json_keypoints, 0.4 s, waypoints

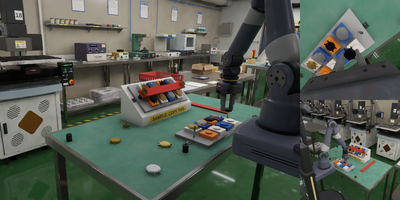R 316 -118 93, 0 -1 -100, -42 -91 1, 35. Base. Camera -129 871 404, 66 -70 -27, -72 -69 3
{"arm": {"points": [315.9, -116.9, 213.2, 327.5, -93.1, 93.0, 304.5, -142.7, 93.4]}, "base": [0.0, 0.0, 0.000]}

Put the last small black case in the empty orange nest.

{"arm": {"points": [300.5, 27.8, 211.2, 302.9, 49.8, 91.2, 298.6, 5.7, 91.2]}, "base": [0.1, -0.1, 0.000]}
